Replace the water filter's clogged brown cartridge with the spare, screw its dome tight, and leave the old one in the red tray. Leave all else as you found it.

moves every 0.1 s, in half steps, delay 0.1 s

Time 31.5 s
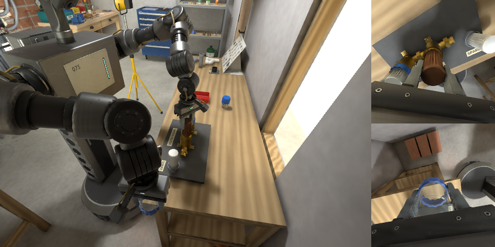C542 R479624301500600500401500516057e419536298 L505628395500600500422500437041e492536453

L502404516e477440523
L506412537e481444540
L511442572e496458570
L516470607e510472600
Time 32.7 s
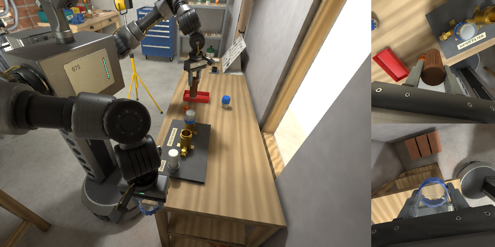C542 R479623301500600500401500516057e419536298 L516610460500600499422500437041e487524514

L521498635e468516597
L519500634e464520591
L521500635e463524582
L523502636e464528576
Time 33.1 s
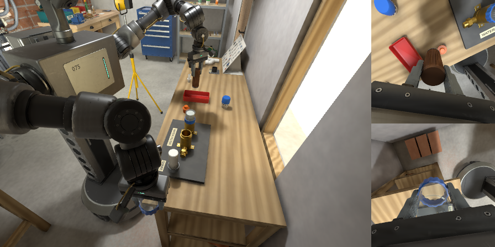C542 R479624301500600500401500516057e419536298 L520610489500600499422500438041e479529534

L523518631e469534567
L518540621e478542558
L516568596
L512588564
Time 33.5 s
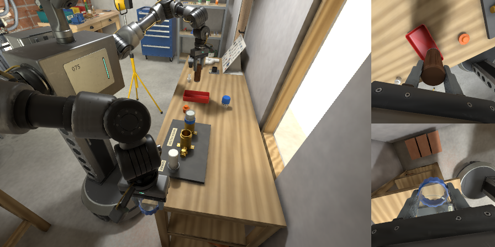C542 R479623301500600500401500516057e419536298 L524618513500600499422499438041e474538547

L507600534e512566523
L505598515e516574518
R500500500 L500574504e512558512
L499548502e508536506
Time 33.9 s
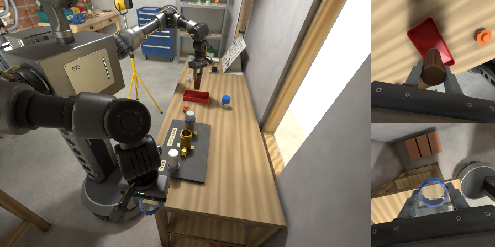C542 R479624301500600500401500516057e419536298 L525638518500600500422500437041e477552551

L501520498e504516502
hold
L499498497
L498498499
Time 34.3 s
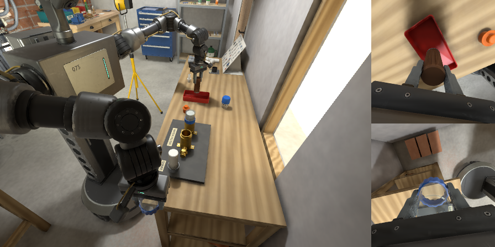C542 R479624301500600500401500516057e419536298 L525640518500600500422500437041e477554551

L500500500
L500508500
L500518500
L500536500
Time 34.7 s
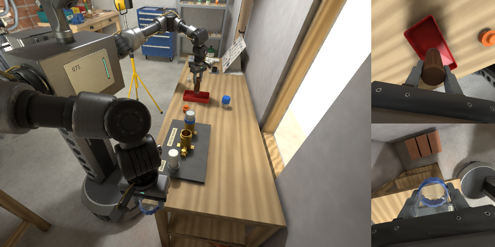C542 R479623301500600500401500516057e419536298 L525642518500600500422500437041e477555551

L499548502e508532501
L500550500e507540505
L499542502e505536504
L499528502
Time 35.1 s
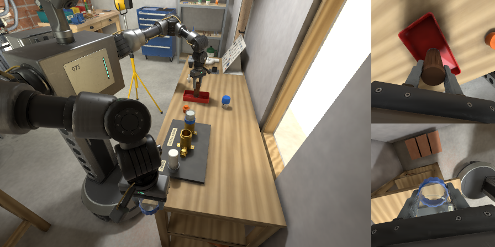C542 R479623301500600500401500516057e419536298 L525652518500600500422500437041e479561552

L498516499500500500521
L499506497
hold
hold
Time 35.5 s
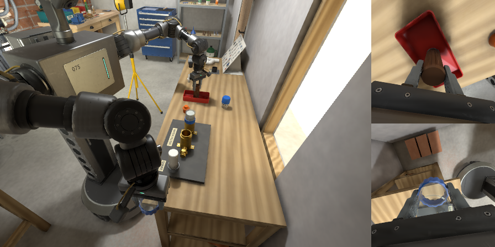C542 R479624301500600500401500516057e419536298 L525654518500600500422500437057e479563551

hold
hold
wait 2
L500488500
L500472500
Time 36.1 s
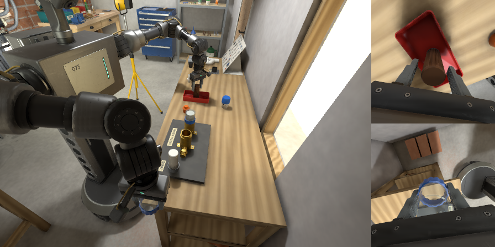C542 R479623301500600500401500516057e419536298 L525654518500600500422500437062e479563551

L500448500
L498426499500500500514
L497410486
L492412468e502456486
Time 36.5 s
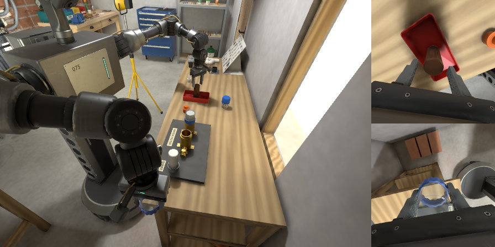C542 R479623301500600500401500516057e419536298 L525642518500600500422500437063e477558552

L487432438502502501500e512446471
L483456408502504501500e524446454
L477482386499506502500e536458441
L472494377499506502500e541468433
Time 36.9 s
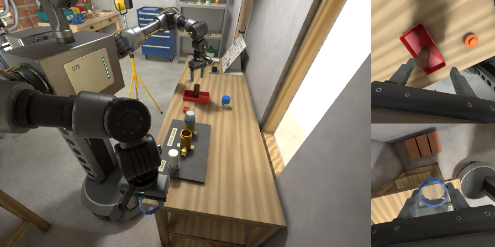C542 R479624301500600500401500516057e419536298 L522629503500600501421501439076e482547544

L472500371500506500500e546472422
L472502371500506500500e546474411
L472502371497506501500
L473500369497506501500
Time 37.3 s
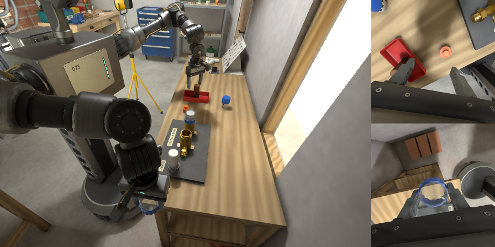C542 R479623301500600500401500516057e419536298 L516629476500600501418501442076e491542526

L473500369
L472500371497504501500e531486387
L471500373498506499500e522486386
L471500373498506499500e517492383
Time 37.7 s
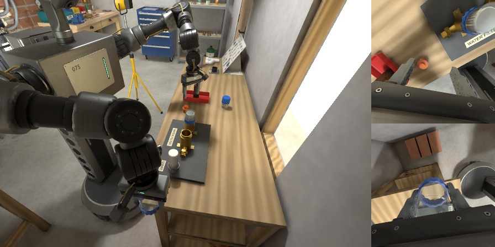C542 R479623301500600500401500516057e419536298 L510629449500600500416500445076e498539502

L473500374499506502500e511498381
L474500372499506502500e503500380
L473500374498506499500e494502380
L473500374498506499500e486504379
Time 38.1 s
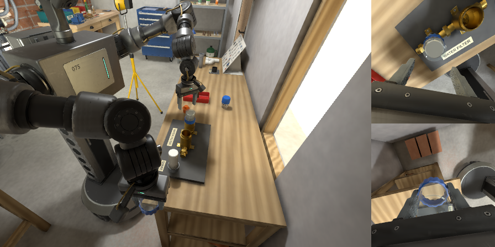C542 R479624301500600500401500516057e419536298 L504629421500600500414500449076e499538475

L473500374500506500500e477506380
L471500373500506500500e469508378
L473500374498506499500e460510383
L473500374e450512381
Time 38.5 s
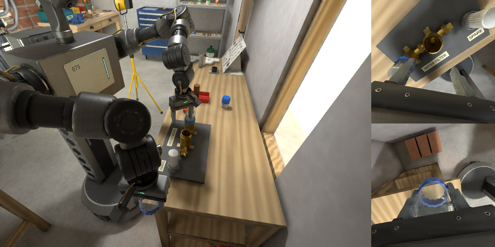C542 R479623301500600500401500516057e419536298 L498629394499600501412500453076e492540449

L474500376498504499500
L475502381498506499500
L479518406
L486534435499502497500
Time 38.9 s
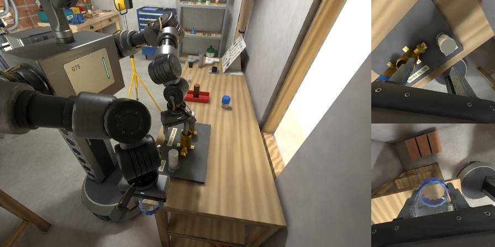C542 R479624301500600500401500516057e419536298 L493630369499600500410499456076e479545426

L497540466
L500532489500502500500
L501520498
hold
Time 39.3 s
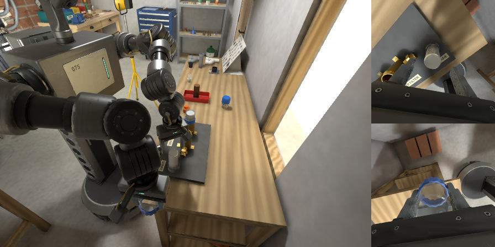C542 R479624301500600500401500516057e419536298 L491636362500600501410500457076e476550421

hold
hold
L500510504498500499486
L500526504
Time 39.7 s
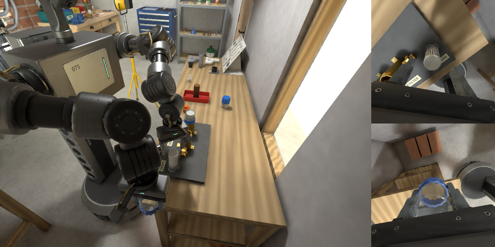C542 R479624301500600500401500516057e419536298 L491637362500600500410500457076e477551421

L500546504
L501558503
L500552500
L500536500
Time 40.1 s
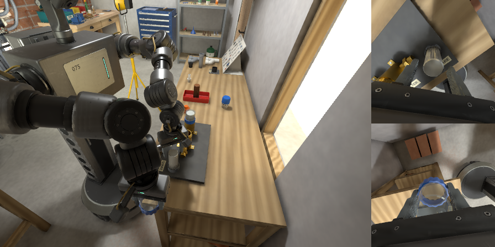C542 R479624301500600500401500516057e419536298 L491647363500600500410500457062e479559421

L500518500
L499506502
hold
L500498500500500500473
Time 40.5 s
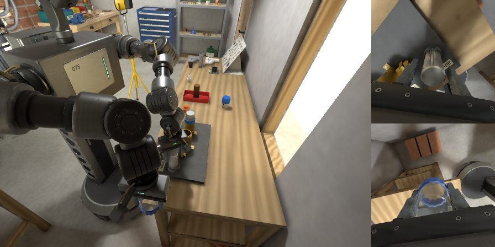C542 R479623301500600500401500516057e419536298 L491651363500600500410500457062e479560420

hold
hold
hold
hold
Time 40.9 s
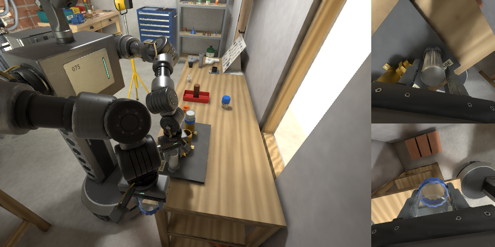C542 R479624301500600500401500516057e419536298 L491651362500600500410500457042e479560420

hold
hold
L499500502500500500493
L499500502500500500504
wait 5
L500490500
L500478500
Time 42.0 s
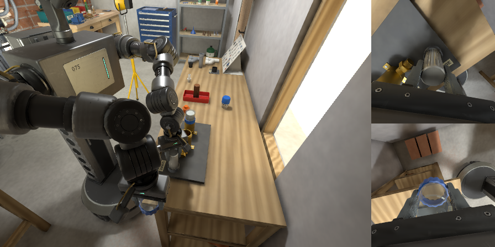C542 R479624301500600500401500516057e419536298 L491651363500600500410500457041e479560420

L500456500
L500436500
L500418500
L499412502
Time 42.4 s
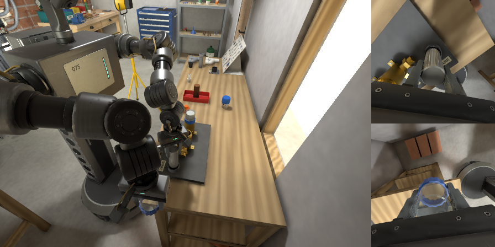C542 R479624301500600500401500516057e419536298 L492640362500600500410500457041e478552422

L503406512
L511408526e493430527
L521428552e510428552
L530454578e532444574
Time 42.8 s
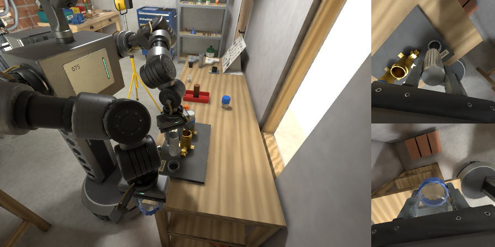C542 R479624301500600500401500516057e419536298 L493621366500600500410500457041e477538428

L538478594e548466588
L540496595e548482588
L538512590e544494580
L530522578e538504568
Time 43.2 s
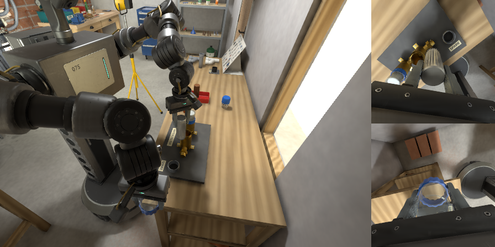C542 R479623301500600500401500516057e419536298 L501618385500600499410500457041e487533447

L522524555e527510548
L515520532e517510527
L505512513
hold
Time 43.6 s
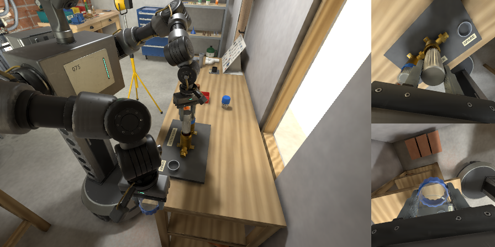C542 R479623301500600500401500516057e419536298 L505622396500600500410500457041e492535454

hold
hold
L499508502
L499518502
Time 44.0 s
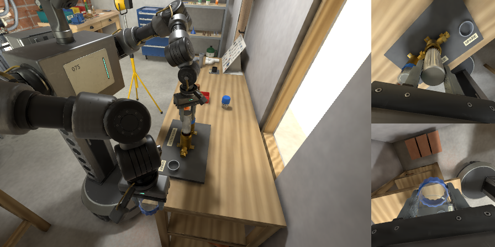C542 R479624301500600500401500516057e419536298 L505623395500600500410500457041e492535454

L500526500
L500532500
L500544500
L500558500
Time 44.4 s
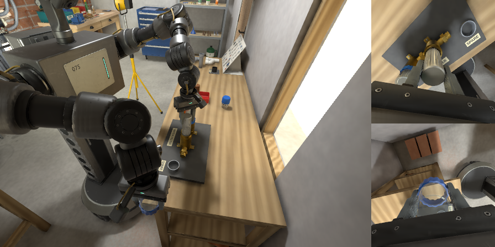C542 R479624301500600500401500516057e419536298 L505629396500600500410500457041e494540453

L500562500
L500558500
L500542500e505522493
L498524499500500500521
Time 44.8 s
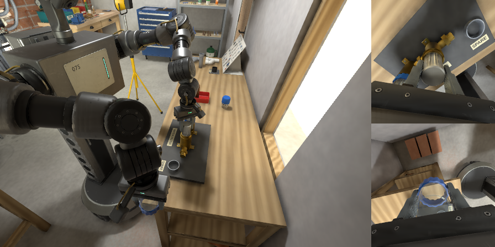C542 R479624301500600500401500516057e419536298 L505641396500600500410500457041e496548452

L497510501
hold
hold
hold
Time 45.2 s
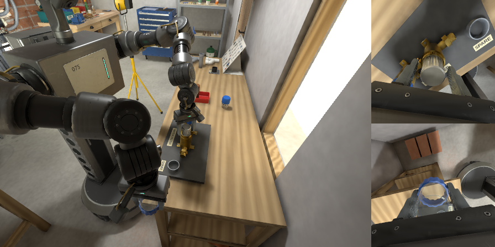C542 R479623301500600500401500516057e419536298 L505644396500600500410500457062e496548452

hold
R503500512500496500500 L500486500
R508500532500492500500 L500470500
R516502559500486500500 L500444500
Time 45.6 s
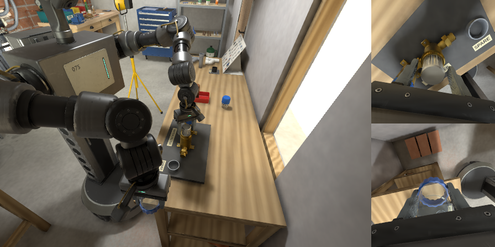C542 R480624304500600500401500513057e420536299 L505641395500600500410500457062e496546452

R521504583500482500500 L500424504
R526504598500478500500 L509418515
R528504603500476500500 L517428531
R530504608501474498500 L533452555e499462549
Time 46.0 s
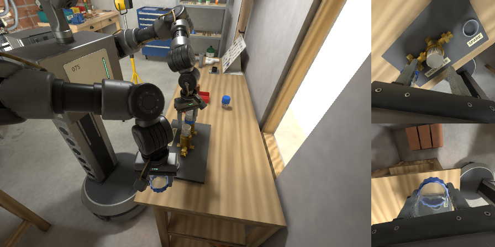C542 R485625323500600500400500498057e428536307 L507625398500600500410500457062e494537457

R529506610501474498500 L546476576
R530504608500476500500 L553490590
R530504608500476500500 L556494593
R529504606500476500500 L556496593
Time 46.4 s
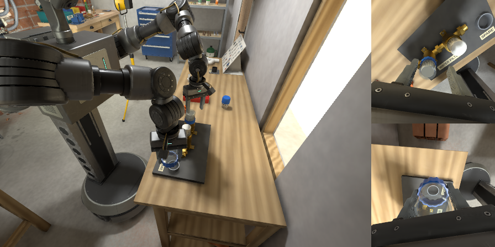C542 R491626346500600500402500480057e438536320 L517621416500600500410500457062e496534472

R528506608500474500500e542498581 L554496592e505494570
R527506605500474500500 L552494592e501492564
R529504606500476500500 L552494592e501498559
R528506608503476499500 L552496587e499500554
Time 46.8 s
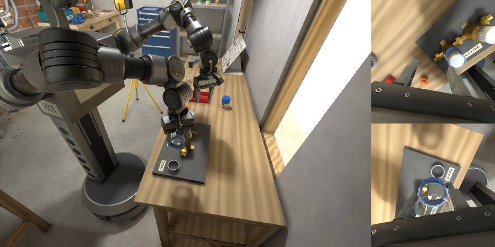C542 R498627368500600500408500462057e446536338 L529620436500600500410500457062e497533486

R529506606501476498500 L547496579
R528504599500476500500 L536494559
R525504591500478500500 L522496535
R518502566501484498500 L509498515
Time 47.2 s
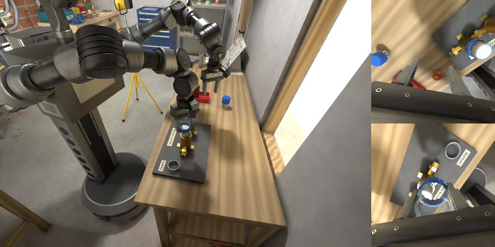C542 R504628390500600500416500446057e452539358 L537620449500600500410500457062e497533494

R511502540501490498500 L501500503
R506500518
hold
hold
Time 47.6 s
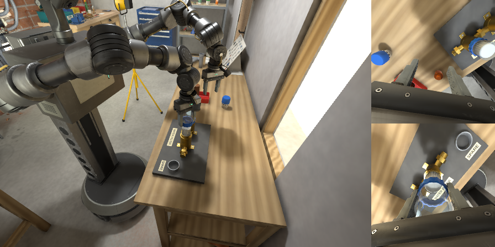C542 R505629395501600500418501443057e452540364 L537620449500600500410500457062e497533494

hold
R498510499
R498524499
R501542498
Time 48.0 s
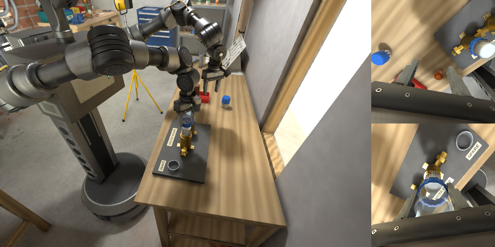C542 R505631395501600500418501443057e453542363 L537620449500600500410500457062e497533494

R501554498
R500556500
R499550502
R500536500
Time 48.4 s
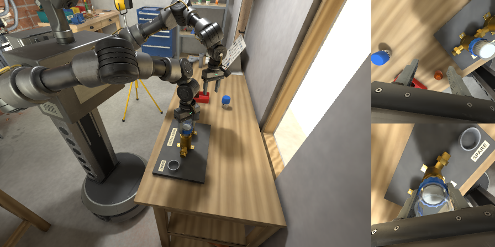C542 R505642395500600500418500443057e455549363 L537620449500600500410500457062e497533494

R500522500
R500516500
R498514499
R498508499
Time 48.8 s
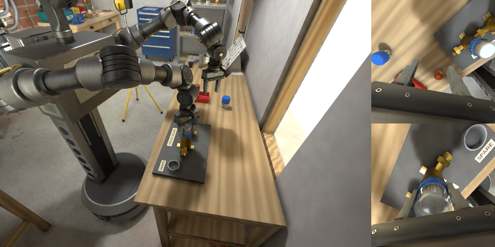C542 R505647395500600500418500443057e456552363 L537620449500600500410500457062e497533494

hold
hold
R500504500500518500500
R500504500500544500500
R500504500500578500500
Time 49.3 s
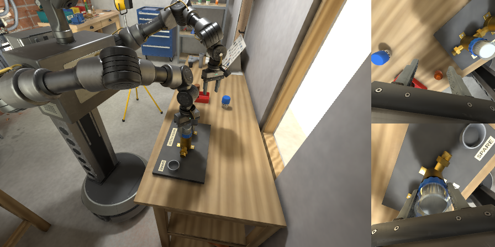C542 R505647395501600500411500455057e456553363 L537620449500600500410500457062e497533494

R500504500500606500500
R500504500502620501500
R500504500502624501500
R500504500502624501500e504524491
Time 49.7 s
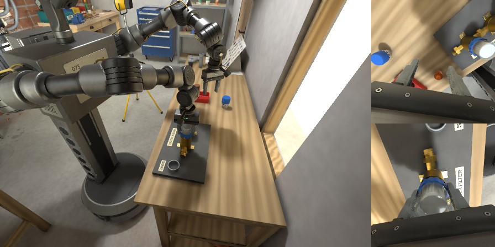C542 R505647395500600500406501534057e457559361 L537620449500600500410500457062e497533494

R500504500502624501500e502510496
R500504500502624501500e501504498
R500504500502622501500e501504498
R500504500503624499500e500502494
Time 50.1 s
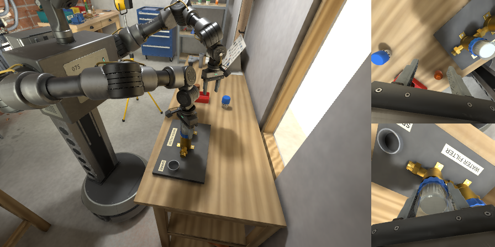C542 R505647395500600499468501595057e458560361 L537620449500600500410500457062e497533494

R500504500503624499500e500502494
R500504500503622499500e501500498
R500504500503624499500e500504494
R500504500503622499500e502506496
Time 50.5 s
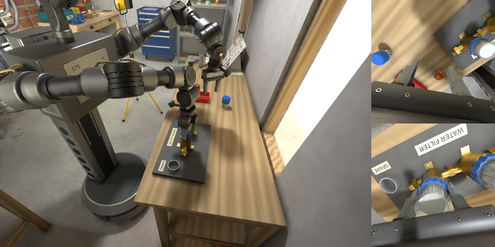C542 R505647395500600499554500584057e458560361 L537620449500600500410500457062e497533494

R500504500503624499500e500504494
R500504500503624499500e500504494
R500504500501624498500e500500496
R500504500501624498500e500504494
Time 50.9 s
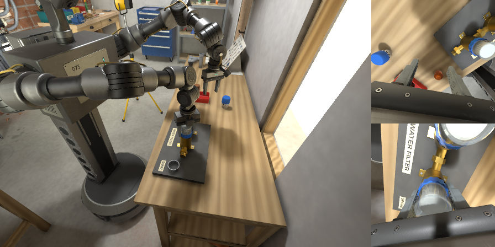C542 R505647395500600500599500511057e458560361 L537620449500600500410500457062e497533494

R500504500501624498500e500504494
R500504500501624498500e500500496
R500504500501622498500e500500496
R500504500501624498500e500500496
